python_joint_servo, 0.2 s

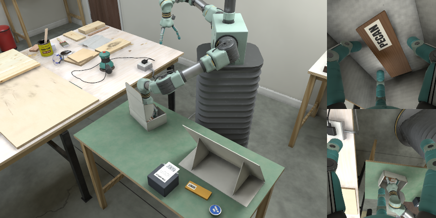R joints 114 58 -100 123 -110 112 87, 395 -273 380, 0 0 -100, -50 86 0, 142, tips 0 -82 147, 71 41 147, -71 41 147. L joints 69 22 -105 75 -125 75 77, 522 128 18, 0 0 -100, 77 63 0, 87, tips 0 59 147, 40 -26 146, -40 -26 146. Torso joints 490. Base. Camera 274 1615 1236, 7 -78 -62, -100 -6 -4
right.servo_j([1.991, 1.006, -1.744, 2.141, -1.926, 1.961, 1.523])
right.gripper.move(0.142)
right.move_thumb(0.000, -0.082, 0.147)
right.move_index(0.071, 0.041, 0.147)
right.move_middle(-0.071, 0.041, 0.147)
left.servo_j([1.211, 0.380, -1.829, 1.305, -2.188, 1.312, 1.348])
left.gripper.move(0.087)
left.move_thumb(0.000, 0.059, 0.147)
left.move_index(0.040, -0.026, 0.146)
left.move_middle(-0.040, -0.026, 0.146)
torso.move(0.490)
base.move(0.000, 0.000, 0.000)

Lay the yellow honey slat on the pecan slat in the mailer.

right.move_thumb(0.000, -0.082, 0.146)
left.servo_j([1.216, 0.382, -1.829, 1.312, -2.187, 1.316, 1.350])
left.gripper.move(0.086)
left.move_thumb(0.000, 0.052, 0.147)
left.move_index(0.043, -0.025, 0.147)
left.move_middle(-0.043, -0.026, 0.146)
